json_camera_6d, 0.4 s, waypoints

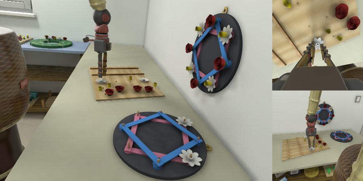R -187 -94 903, -10 90 42, -9 41 -91, 21. Base. Camera 1161, 10 -90 -42
{"arm": {"position": [-0.187, -0.094, 0.903], "rotation": [0.991, 0.125, -0.037, -0.086, 0.413, -0.907], "gripper": 0.021}, "base": [0.000, 0.000, 0.000]}

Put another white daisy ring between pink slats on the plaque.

{"arm": {"position": [-0.190, -0.069, 0.914], "rotation": [0.991, 0.126, -0.041, -0.090, 0.418, -0.904], "gripper": 0.013}, "base": [0.000, 0.000, 0.000]}
